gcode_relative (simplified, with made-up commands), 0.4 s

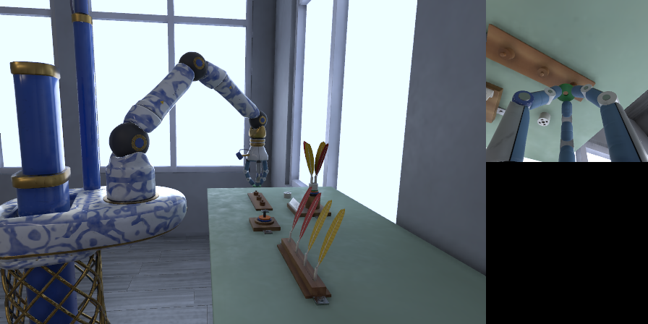R 543 154 68, 1 0 -100, 25 97 1, 20, tips 0 -18 146, 15 8 146, -16 9 146. Base. Camera 35 -977 345, 36 92 -16, 93 -37 2

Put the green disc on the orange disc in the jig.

G91 G1 X-31.0 Y-86.2 Z10.5 A0.1 B0.0 C-0.1 S5.3
M100 (thumb) 0.0 0.0 -0.6
M100 (index) -0.2 -0.5 -0.8
M100 (middle) 0.4 -0.1 -0.9
